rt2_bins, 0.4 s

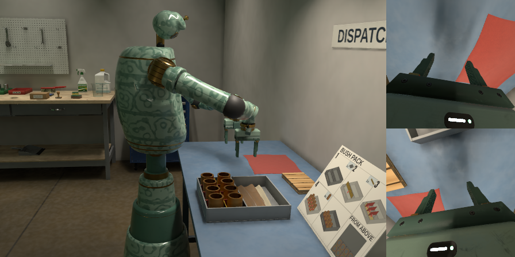R 426 -116 122, 0 -1 -100, -100 -1 0, 75. L 418 108 122, 0 -1 -100, 100 1 0, 75. Base. Camera 11 -1632 634, 10 96 -24, 99 -10 1

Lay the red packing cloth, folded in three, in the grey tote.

0 128 128 128 128 128 128 82 128 128 128 128 128 128 81 128 169 128
